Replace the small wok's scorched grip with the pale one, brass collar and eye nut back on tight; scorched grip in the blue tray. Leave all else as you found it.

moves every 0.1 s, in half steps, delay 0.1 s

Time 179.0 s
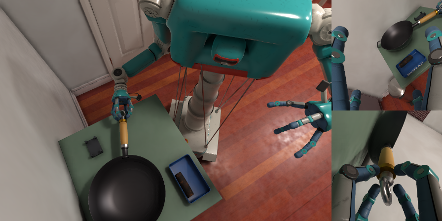C565 R456700333514500401468406495032t500478623i522500623m500523623r478500623e505688430 L583625291410534472466487593126t500573623i573500623m500427623r427500623e672662328

hold
hold
hold
hold
R501498501500500497500t500506500i494500500m500493500r507500500
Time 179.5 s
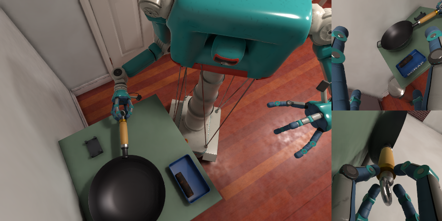C565 R456700333514500401468406495032t500478623i522500623m500523623r478500623e505688430 L583625291410534472466487593126t500573623i573500623m500427623r427500623e672662328

R501498501500500492500t500511500i489500500m500488500r512500500
R500498500501500484500i489500500m500488500
R500498500503500473500t500503499i495500498m500494498r506500498
R500496500508500439500t500511493i483500490m500483489r518500489
R500496500514500403500t500518488i475500482m500475481r526500481
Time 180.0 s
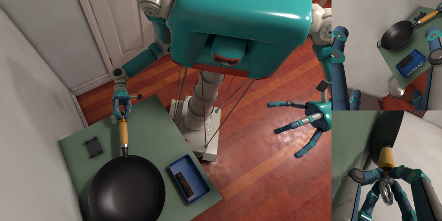C565 R456700333514499401452413494016t500485623i514500623m500514623r485500624e505687431 L583625291410534472466487593126t500573623i573500623m500427623r427500623e672662328

R500498500518500388500i476500484m500476483
R500498503516500383500t500518489i476500484r525500482
R500498503515500382500
R500498503516500383500t500520486i473500480m500473480r529500478
R500496503518500382500t500523484i470500477m500470477r531500475
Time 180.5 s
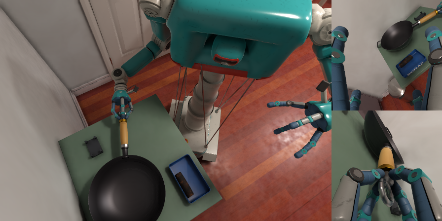C565 R456700332514499401401498486013t500486622i513500621m500512622r487500622e500686435 L583625291410534472466487593126t500573623i573500623m500427623r427500623e672662328

R500496503518500382500t500525482i467500473m500468473r534500471
R500496503516500383500
R500496503516500381500
R500496503516500381500i468499474r534499471
R500496503518500382500
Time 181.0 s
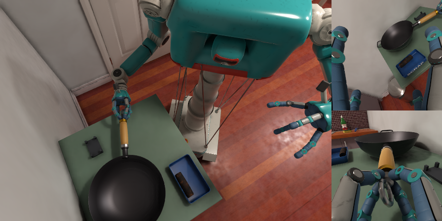C565 R457700332514500401453588493012t500487621i512500621m500512621r487500622e494684440 L583625291410534472466487593126t500573623i573500623m500427623r427500623e672662328

R500496503516500383500e461486527
R500496503516500383500
R499496501516500383500
R499496501518500382500
R500496503518500382500t500522484i470499477m500470476r531499475
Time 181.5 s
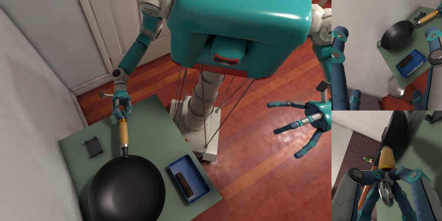C565 R456700332514499401556583507012t500487621i513500621m500512621r487500622e483680446 L583625291410534472466487593126t500573623i573500623m500427623r427500623e672662327

R501496501515500391500t500517489i477499485m500476484r525499483
R501496501509500432500t500520487i474499481m500473481r528499479
R500496503505500474500t500519487i475499482m500474482r527499480
Rt500517489i477499484m500476484r525499483
Rt500519487i475499482m500475482r527499480
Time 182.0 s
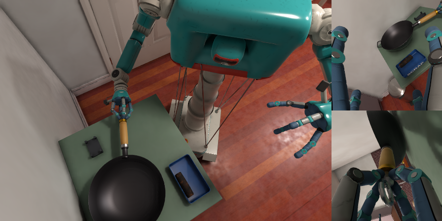C565 R457700332514500401594532513012t500487621i513500621m500513622r487500622e477678449 L583625291410534472466487593126t500573623i573500623m500427623r427500623e672662327

Rt500518489i476498484m500476484r525498483
Rt500519487i475498482m500475482r527498480
Ri475498482r527498480
Ri475498482r527498480
Rt500521485i472498479m500472479r530498477
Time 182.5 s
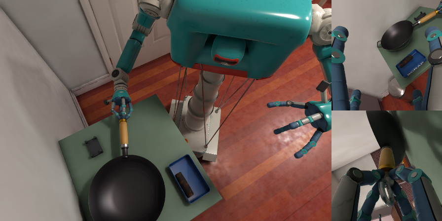C565 R457700332514500401594533513012t500487621i513500621m500513622r487500622e477678449 L583625291410534472466487593126t500573623i573500623m500427623r427500623e672662327

Rt500523483i469498475m500469475r532498473
Rt500524482i467498473m500467473r534498471
Ri468498473r534498471
Ri468498473r533498472
Rt500524482i468498473r533498472
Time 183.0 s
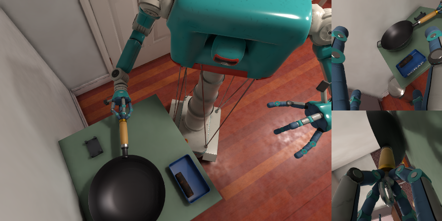C565 R457700332514500401593533513012t500487621i513500621m500512622r487500622e477678449 L583625291410534472466487593126t500573623i573500623m500427623r427500623e672662327

Rt500521485i471498478m500471478r530498477
R500496503499500501500t500510495i486499493m500486493r514499493
R499496504497500506500t500499500i501500500m500501500r499500500
R499496504495500523500t500498500i502500500m500502500r498500500
R499496504494500544500t500497500i502500500m500503500r497500500
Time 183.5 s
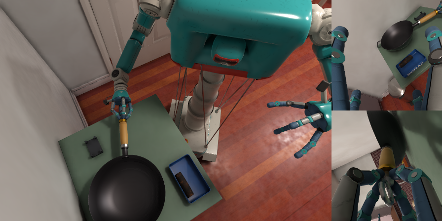C565 R456700332514499401593535513014t500486622i514500622m500513622r487500622e478678449 L583625291410534472466487593126t500573623i573500623m500427623r427500623e672662327

R499496504489500572500t500497499i503500499m500503499r497500499
R500498503486500597500t500494500i505500500m500506500r494500500
R500498500483500611500t500495501i506500500m500507500r494500501
R500498500484500614500i505500501m500506501r495500501
R500500500482500612500t500498501m500503501r497500501
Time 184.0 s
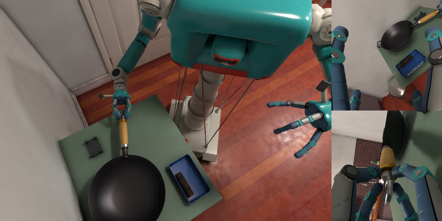C565 R456700333514500401547588506027t500480622i520500622m500520622r481500622e486681446 L583625291410534472466487593126t500573623i573500623m500427623r427500623e672662327

R501498501482500612500i501500501
R500498500484500614500
R500498500484500614500r499500500
R500498500484500614500
R500498500484500614500
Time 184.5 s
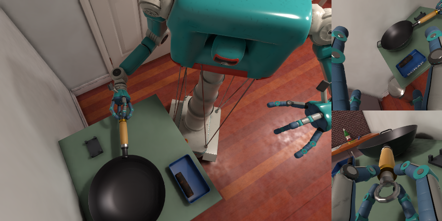C565 R456700333514500401439579491032t500478623i523500623m500523623r478500623e497685438 L583625291410534472466487593126t500573623i573500623m500427623r427500623e672662327

R500498500484500614500t500499500
R500496500482500612500
R500496500482500612500
R500498500484500614500
R501498501482500615500
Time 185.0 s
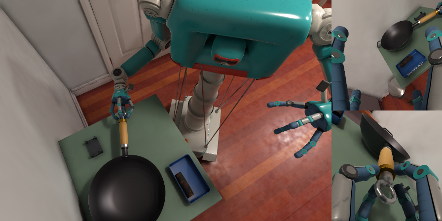C565 R456700333514499401401496486033t500477623i523500623m500523623r478500623e501687434 L583625291410534472466487593126t500573623i573500623m500427623r427500623e672662327

R500498500482498615500
R500498500484500614500
R500498500483500611500
R501498501488500577500
R499498501495500531500
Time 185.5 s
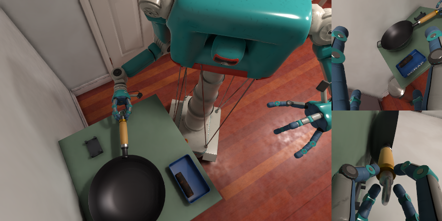C565 R456700333515499401462408495033t500477623i523500623m500523623r478500623e505688430 L583625291410534472466487593126t500573623i573500623m500427623r427500623e672662327

hold
hold
hold
hold
hold
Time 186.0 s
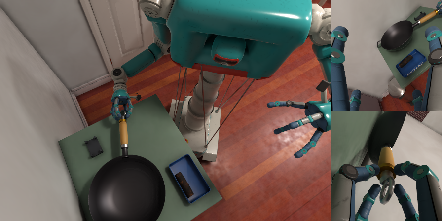C565 R456700333515499401468405496033t500477623i523500623m500523623r478500623e505688430 L583625291410534472466487593126t500573623i573500623m500427623r427500623e672662327

hold
hold
hold
hold
hold
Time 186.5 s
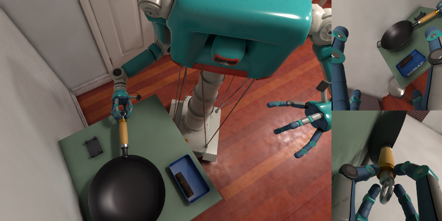C565 R456700333515499401468406496033t500477623i523500623m500523623r478500623e505688430 L583625291410534472466487593126t500573623i573500623m500427623r427500623e672662327

hold
hold
hold
hold
R501498499500500497500t500506500i492500500m500493500r507500500
